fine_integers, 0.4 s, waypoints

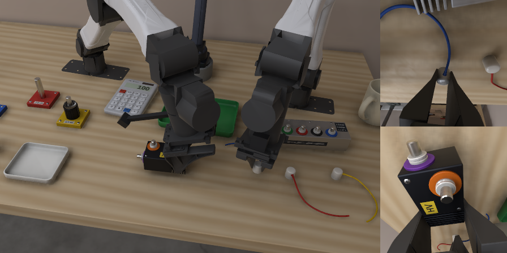R 382 53 830, -5 25 -97, -99 -15 1, 50. L 352 221 830, 26 -6 -97, 19 98 -1, 19. Camera 875 193 1385, -73 -17 -67, -24 97 2
38247,5257,83017,-22464,19378,3063,4992,35196,22113,83036,2778,28644,-452,1925

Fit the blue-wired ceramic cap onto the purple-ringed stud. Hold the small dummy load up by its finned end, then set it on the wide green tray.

38231,5411,87009,-20528,21788,3906,3991,35043,25501,86632,2739,28394,-555,903
